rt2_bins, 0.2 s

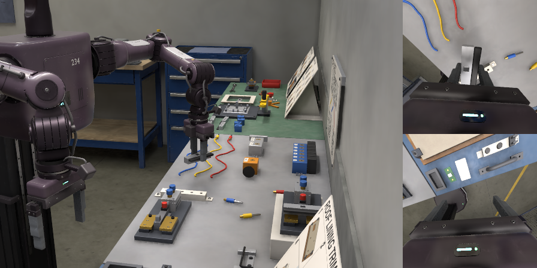R 384 -341 211, 0 0 -100, 0 -100 0, 110. L 348 375 120, 0 0 -100, 90 -44 -1, 39. Base. Camera 1018 -998 694, -41 86 -31, 90 43 -1

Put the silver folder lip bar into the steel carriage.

0 128 128 128 128 128 128 0 132 90 128 128 128 103 255 128 128 128
